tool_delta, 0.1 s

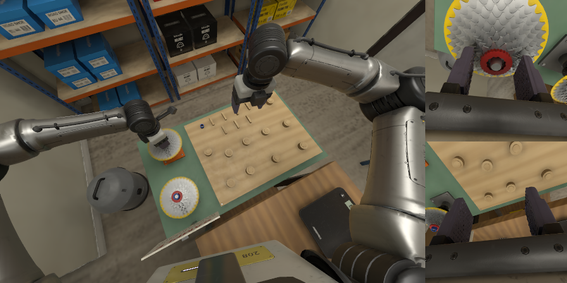R 109 376 272, 0 100 0, 97 0 22, 69. L -209 529 215, 0 100 0, 63 0 -78, 54. Base. Camera 688, 0 93 36, 100 0 0

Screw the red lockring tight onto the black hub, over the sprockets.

R500500500 L500500501500500494500
